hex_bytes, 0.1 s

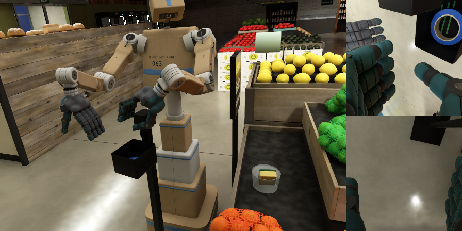R -485 468 1098, 0 100 0, 94 0 -33, 156, tips 0 -96 181, 43 93 184, 14 93 184, -14 93 184, -43 93 184. L -205 391 982, -71 68 17, 60 72 -35, 34, tips 0 31 180, 43 -28 183, 14 -28 183, -14 -28 183, -43 -28 183. Camera 706, -3 36 93, 100 8 0

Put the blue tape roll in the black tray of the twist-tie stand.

8017FC8018008008000008008008008008008008008008008008008008008008008047FA800800800800C7E800800800800800800800800800800800800800800800
